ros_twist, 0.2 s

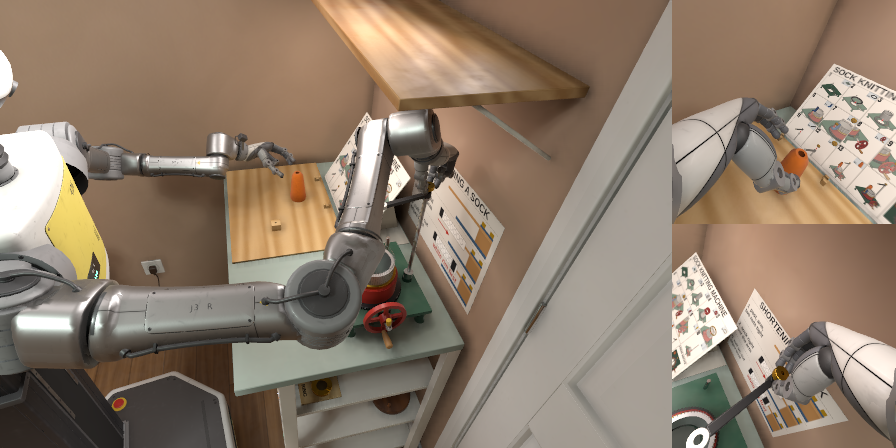R 826 -55 383, 12 5 -99, 89 43 13, 18, tips 16 34 134, 25 69 135, 7 68 135, -11 43 66. L 637 485 135, 64 -50 -58, -62 -79 0, 68, tips 12 -9 133, 26 -93 135, 7 -93 135, -11 -43 71. Base. Camera 345 -651 898, 30 69 -66, 93 -37 4

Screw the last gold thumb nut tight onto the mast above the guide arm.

right_twist: {linear: {x: 0.000, y: 0.005, z: 0.000}, angular: {x: -0.01, y: -0.02, z: -2.05}}
right_gripper: {position: 0.003}
right_thumb: {thumb_x: -0.003, thumb_y: -0.006, thumb_z: 0.004}
right_index: {index_x: 0.000, index_y: 0.000, index_z: 0.000}
right_middle: {middle_x: 0.000, middle_y: 0.000, middle_z: 0.000}
right_ring: {ring_x: 0.000, ring_y: 0.003, ring_z: -0.009}
left_twist: {linear: {x: 0.000, y: 0.000, z: 0.000}, angular: {x: 0.00, y: 0.00, z: 0.00}}
left_gripper: {position: 0.068}
left_thumb: {thumb_x: 0.000, thumb_y: 0.000, thumb_z: 0.000}
left_index: {index_x: 0.000, index_y: 0.000, index_z: 0.000}
left_middle: {middle_x: 0.000, middle_y: 0.000, middle_z: 0.000}
left_ring: {ring_x: 0.000, ring_y: 0.000, ring_z: 0.000}
cmd_vel: {linear: {x: 0.000, y: 0.000}, angular: {z: 0.00}}
